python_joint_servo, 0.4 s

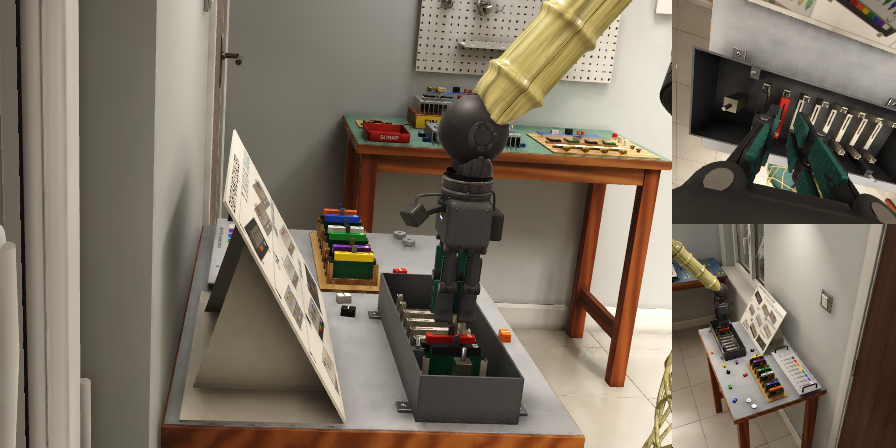R joints 133 -9 -27 109 45 -37 3, 691 -380 95, 0 0 -100, -81 -59 0, 20. Torso joints 603. Camera 1751 53 517, -83 -48 -28, -52 85 7
arm.servo_j([2.315, -0.165, -0.467, 1.902, 0.780, -0.652, 0.060])
arm.gripper.move(0.020)
torso.move(0.603)

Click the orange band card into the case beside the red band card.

arm.servo_j([2.386, -0.091, -0.533, 1.999, 0.758, -0.627, -0.061])
arm.gripper.move(0.025)
